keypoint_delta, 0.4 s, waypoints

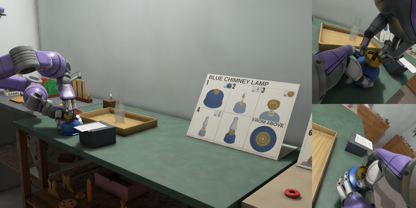R -384 395 1504, 0 100 0, 38 0 -92, 56, tips 15 11 125, 24 82 125, 6 82 125, -10 40 66. L -391 452 1510, 49 55 -68, -81 0 -58, 79, tips 15 1 125, 24 -93 125, 6 -93 126, -10 -43 56. Base. Camera 482, 0 22 97, 100 0 0

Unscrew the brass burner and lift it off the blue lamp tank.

R499501499559499493440499504t501500500i500500500m500500500r500500499 L500500500512500509488500492t501464498i499519500m499517499r500500500 B500500500
